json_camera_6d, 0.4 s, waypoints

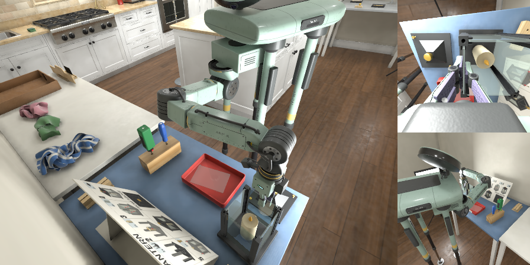R 200 211 636, 7 75 66, -70 51 -50, 2. Base. Camera 1505, -7 -75 -66
{"arm": {"position": [0.200, 0.211, 0.636], "rotation": [0.711, 0.425, -0.560, -0.699, 0.510, -0.501], "gripper": 0.002}, "base": [0.000, 0.000, 0.000]}

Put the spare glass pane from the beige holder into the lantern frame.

{"arm": {"position": [0.200, 0.216, 0.641], "rotation": [0.710, 0.429, -0.559, -0.701, 0.506, -0.502], "gripper": 0.000}, "base": [0.000, 0.000, 0.000]}
